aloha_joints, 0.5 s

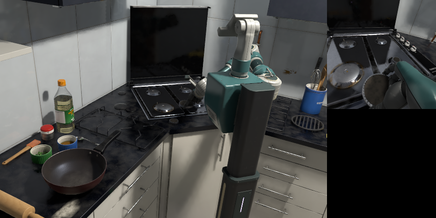R joints 100 20 -118 127 -140 86 -15, 468 39 984, 29 39 -87, 80 -60 -1, 56, tips 15 -2 125, 15 94 125, 6 45 63, -10 41 57, -22 42 51. Torso joints 740. Base. Camera -1022 697 1751, 85 -29 -45, -30 -95 6
[1.739, 0.354, -2.056, 2.225, -2.441, 1.505, -0.268, 0.58, 0.015, -0.002, 0.125, 0.015, 0.094, 0.125, 0.006, 0.045, 0.063, -0.010, 0.041, 0.057, -0.022, 0.042, 0.051, 0.740, 0.000, 0.000, 0.000]

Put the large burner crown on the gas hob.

[1.692, 0.383, -2.072, 1.910, -2.515, 1.110, -0.601, 0.43, 0.016, 0.013, 0.126, 0.015, 0.079, 0.127, 0.006, 0.045, 0.063, -0.011, 0.042, 0.056, -0.022, 0.042, 0.050, 0.739, 0.000, 0.000, 0.000]
